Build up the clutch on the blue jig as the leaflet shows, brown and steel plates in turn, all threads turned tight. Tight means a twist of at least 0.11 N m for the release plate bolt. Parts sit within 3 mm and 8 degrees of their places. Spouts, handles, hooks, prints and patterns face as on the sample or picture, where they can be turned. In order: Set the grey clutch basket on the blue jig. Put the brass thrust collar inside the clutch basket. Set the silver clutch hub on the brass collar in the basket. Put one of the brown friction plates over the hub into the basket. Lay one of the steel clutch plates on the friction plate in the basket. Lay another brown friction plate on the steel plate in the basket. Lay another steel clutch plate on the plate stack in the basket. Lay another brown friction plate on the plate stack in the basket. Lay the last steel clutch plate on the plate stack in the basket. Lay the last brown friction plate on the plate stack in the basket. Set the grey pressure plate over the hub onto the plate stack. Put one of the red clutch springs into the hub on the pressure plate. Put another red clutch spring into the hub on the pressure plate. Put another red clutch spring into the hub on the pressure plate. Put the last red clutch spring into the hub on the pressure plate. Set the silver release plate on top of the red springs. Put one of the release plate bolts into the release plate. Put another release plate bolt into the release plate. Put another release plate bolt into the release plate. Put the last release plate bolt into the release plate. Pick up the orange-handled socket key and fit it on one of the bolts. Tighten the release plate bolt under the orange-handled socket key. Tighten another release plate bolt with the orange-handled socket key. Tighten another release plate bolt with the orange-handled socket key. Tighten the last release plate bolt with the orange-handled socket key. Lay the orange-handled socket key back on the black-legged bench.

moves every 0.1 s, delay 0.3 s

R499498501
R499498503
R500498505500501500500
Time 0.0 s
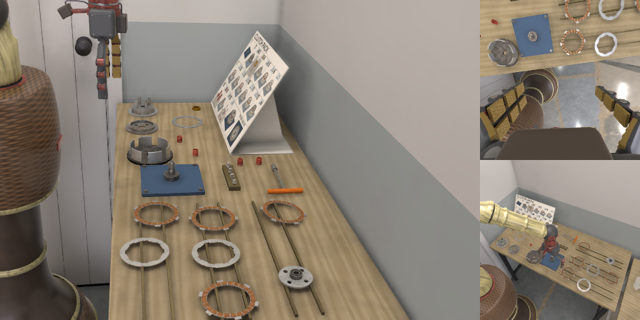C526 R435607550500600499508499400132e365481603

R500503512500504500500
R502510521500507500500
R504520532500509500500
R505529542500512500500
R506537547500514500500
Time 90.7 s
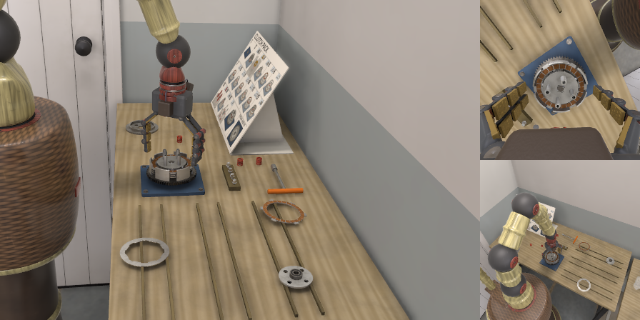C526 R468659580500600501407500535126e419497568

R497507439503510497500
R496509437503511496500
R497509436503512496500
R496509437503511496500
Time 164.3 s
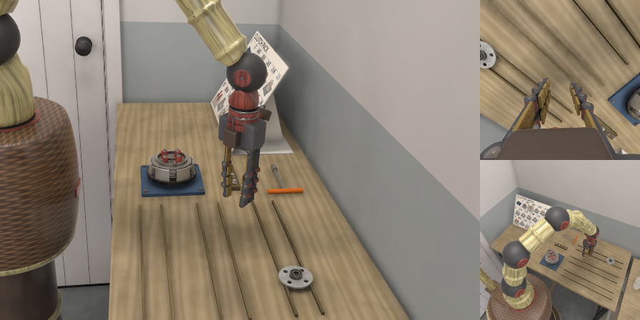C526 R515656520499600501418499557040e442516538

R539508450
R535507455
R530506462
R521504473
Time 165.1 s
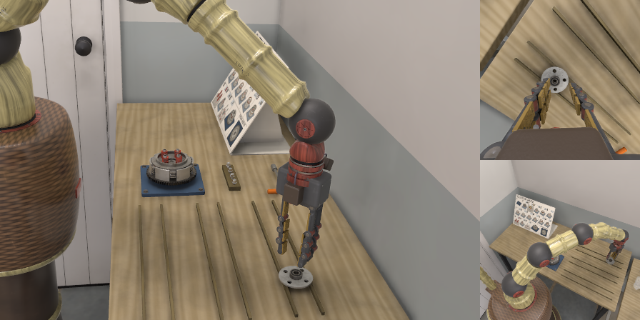C526 R541663482499600501418499557040e458541519

hold
hold
hold
R499498502
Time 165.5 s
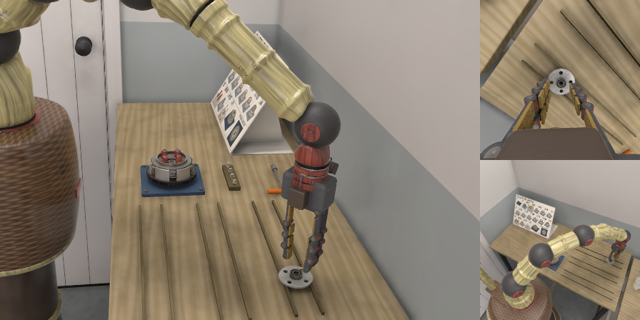C526 R542663481500600500418500557040e458542519

R498498503
hold
hold
hold
R499500501500501500500
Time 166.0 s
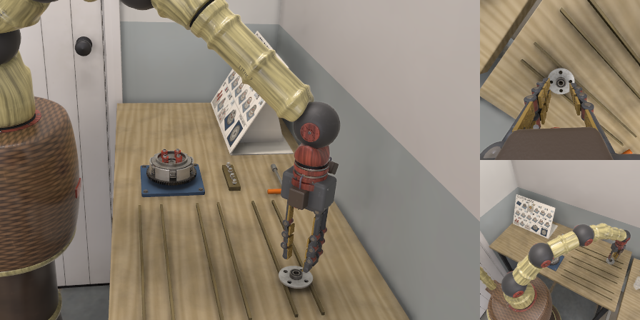C526 R542663482500600500418500557040e458541519

R499503501
R498509502
R498512502
R498514502500501500500
R499512501
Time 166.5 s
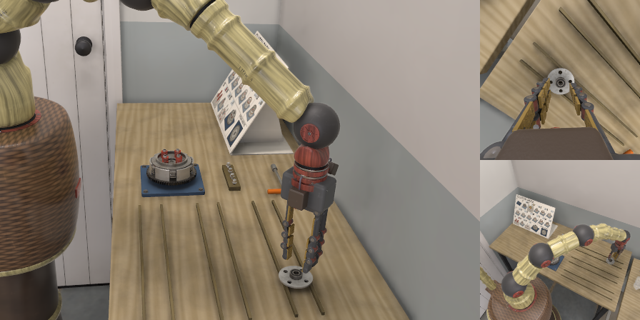C526 R542665482500600500418500558040e458543519

R499509501
R499505501
R498501501
hold
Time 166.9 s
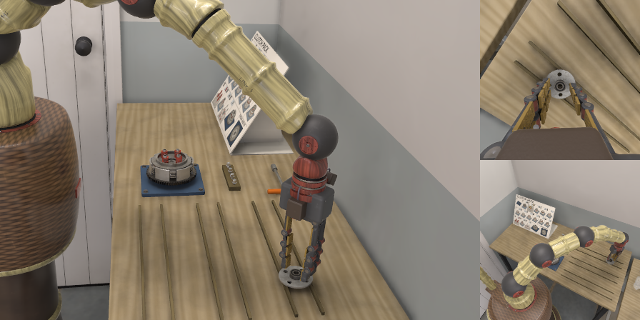C526 R542671482500600500419500558040e460546519

hold
R498498501500500500479
hold
hold
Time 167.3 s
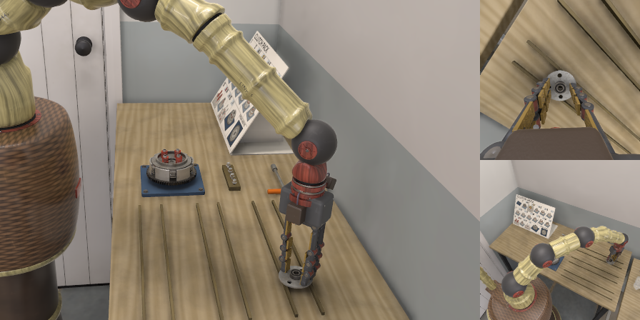C526 R542672482500600500419500558040e460547518

R499498501
hold
hold
hold
hold
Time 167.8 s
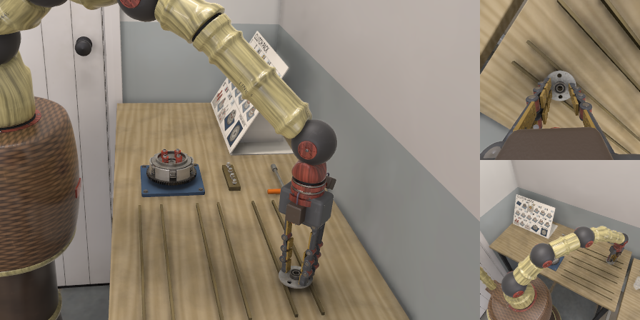C526 R542672482500600500419500558028e460547518

R499498501500500500493
hold
hold
Re499510500
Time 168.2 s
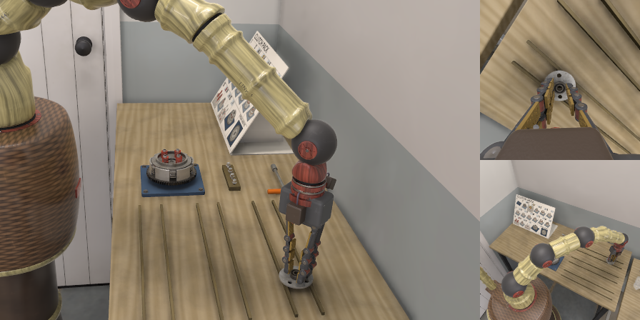C526 R542672482500600500419500558024e460547518

hold
hold
hold
hold
hold
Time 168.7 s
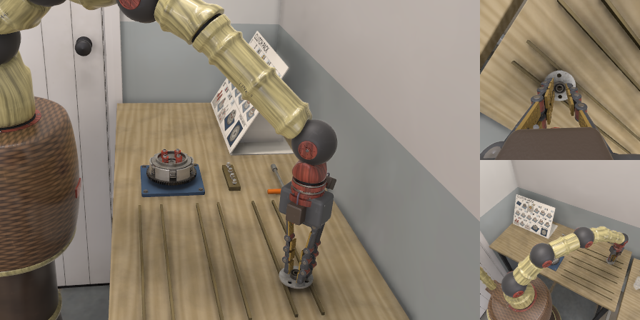C526 R542672482500600500419500558023e459547519

R498493501
R497488503
R493481509
R486478518
R476477530
R468479540
R462483547500499500500
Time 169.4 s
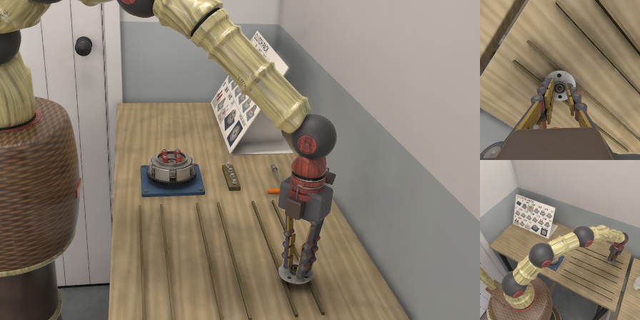C526 R540668484500600500419500558023e457540521

R459486550
R458487552
R458486552
R458487552
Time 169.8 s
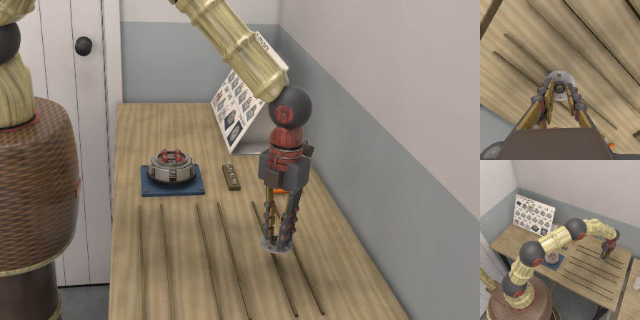C526 R528660501501600499418501558023e447524532

R458487552
R458487552
R458487552501499501500
R458487552
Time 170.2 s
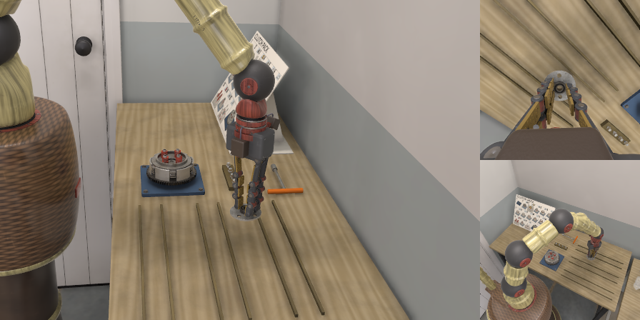C526 R512656523501600499418501557023e436512543

R459487552
R459487552
R459487552
R459487551
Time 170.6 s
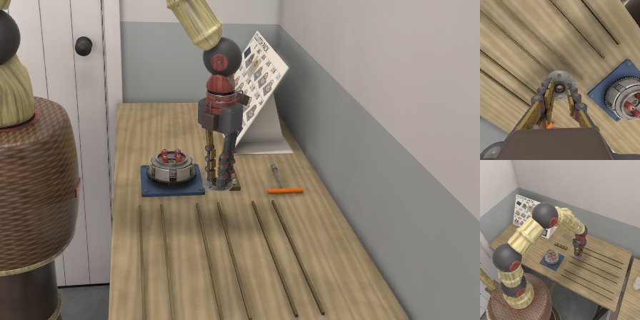C526 R495651545501600499418501557023e423502554

R459488550
R464493544
R470500537
R480508525
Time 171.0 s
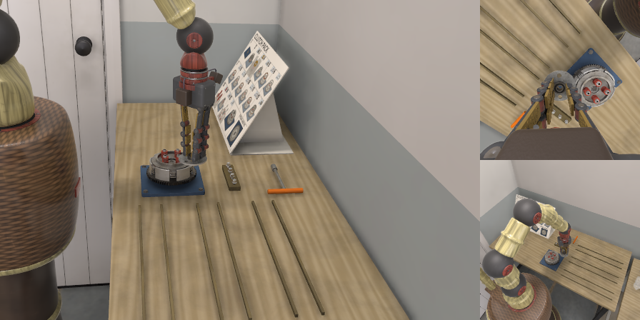C526 R479646567501600499418501557023e410495563

R488513515
R495513506
R498510501
R499504499
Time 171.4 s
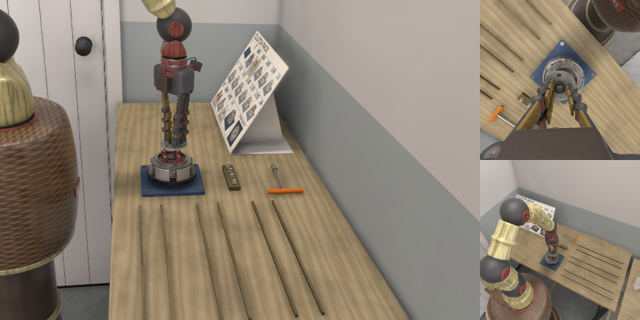C526 R469648582501600500418501557023e407495568

hold
hold
hold
hold
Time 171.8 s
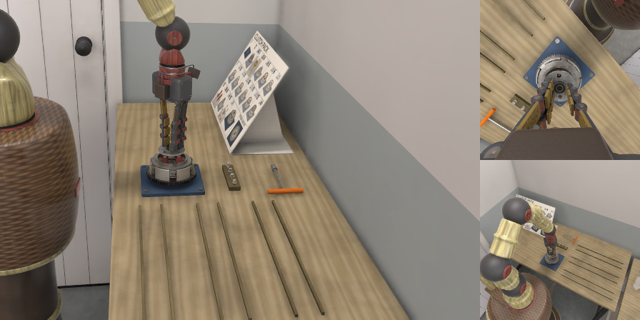C526 R468652583500600500418500557023e409497568

hold
R500499498
R500499497
hold
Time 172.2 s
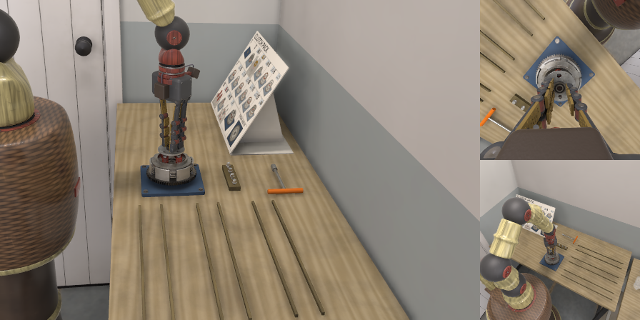C526 R468651583500600500418500557023e409497568

hold
hold
R499499499
R499500499
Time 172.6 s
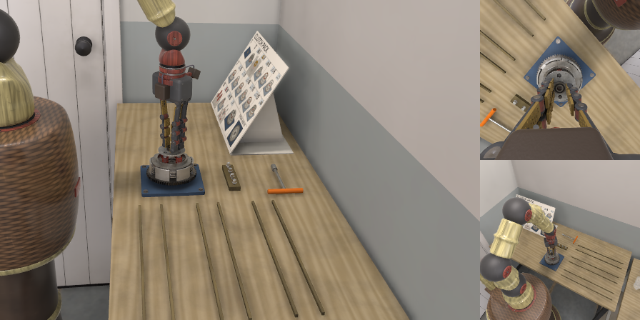C526 R468652582500600500418500557023e410497568

R499501499
R499502499
R499502499
R499501499
hold
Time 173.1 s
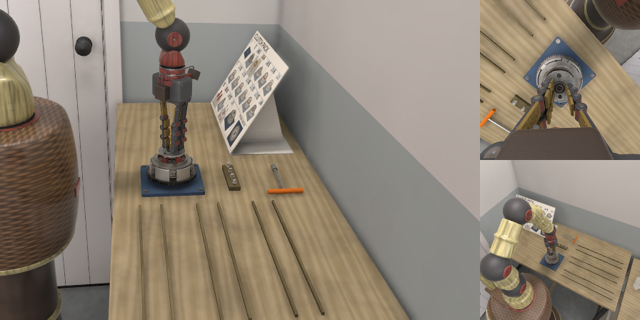C526 R468653582500600500418500557023e410497568

hold
hold
R499499499500500500512
hold
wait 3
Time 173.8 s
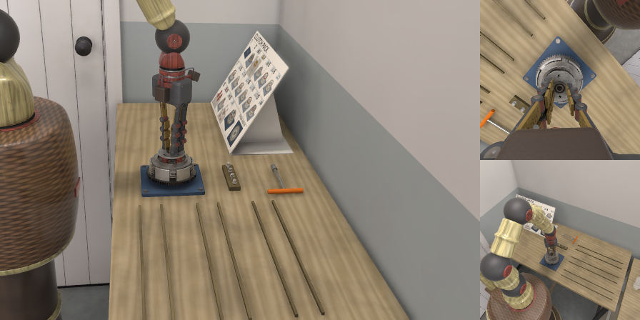C526 R468653582500600500418500557023e411498568

hold
hold
hold
R499493499
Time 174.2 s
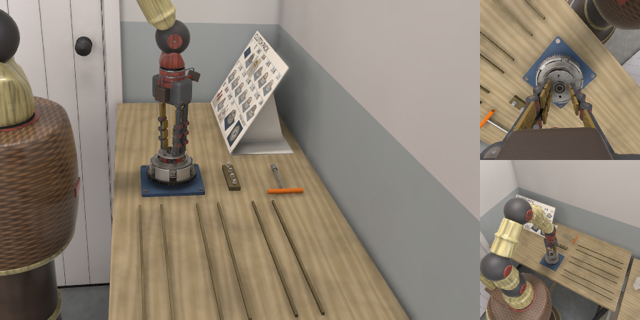C526 R468653582500600500418500557036e411498568

R499488499500499500500
R502480498501498500500
R507476498501496500486
R519478496500490500500
R530486495499484500500
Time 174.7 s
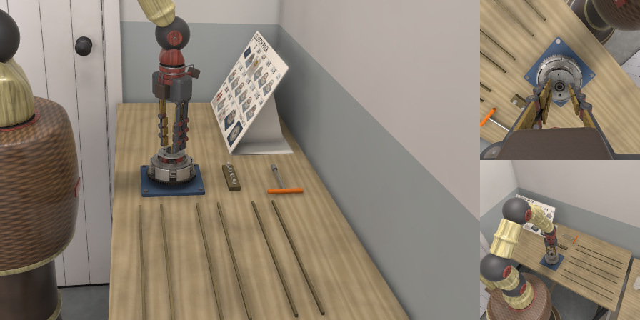C526 R469649582500600501417500556036e408496568

R542502493500478500500
R550516492500474500500
R552527491500472500500
R551532491500472499500
